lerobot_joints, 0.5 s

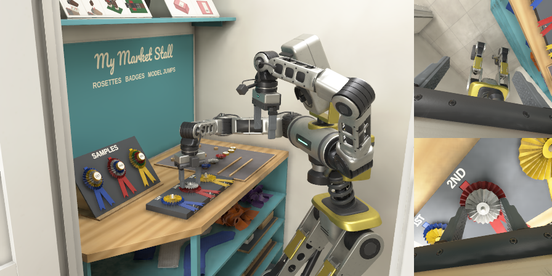R joints 83 37 -76 91 -95 100 124, 486 -175 912, 0 0 -100, -95 -31 0, 58. L joints 154 34 -110 100 143 -101 61, 313 135 1192, 0 0 -100, 0 -100 0, 110. Torso joints 347. Base. Camera 789 1346 1533, -23 -93 -27, -97 24 0
{"right_j1.pos": 83.0, "right_j2.pos": 37.4, "right_j3.pos": -76.2, "right_j4.pos": 90.7, "right_j5.pos": -95.5, "right_j6.pos": 99.7, "right_j7.pos": 124.2, "right_grip.pos": 53, "left_j1.pos": 154.1, "left_j2.pos": 34.3, "left_j3.pos": -110.2, "left_j4.pos": 99.6, "left_j5.pos": 143.4, "left_j6.pos": -101.2, "left_j7.pos": 61.2, "left_grip.pos": 100, "t1.pos": 346.8, "forward.pos": 0.0, "left.pos": 0.0, "turn_left.pos": 0.0}

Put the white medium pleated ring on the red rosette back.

{"right_j1.pos": 82.3, "right_j2.pos": 37.6, "right_j3.pos": -76.5, "right_j4.pos": 91.4, "right_j5.pos": -96.3, "right_j6.pos": 98.8, "right_j7.pos": 124.4, "right_grip.pos": 66, "left_j1.pos": 154.1, "left_j2.pos": 34.3, "left_j3.pos": -110.2, "left_j4.pos": 99.7, "left_j5.pos": 143.4, "left_j6.pos": -101.2, "left_j7.pos": 61.2, "left_grip.pos": 100, "t1.pos": 346.8, "forward.pos": -0.2, "left.pos": 0.0, "turn_left.pos": 0.0}
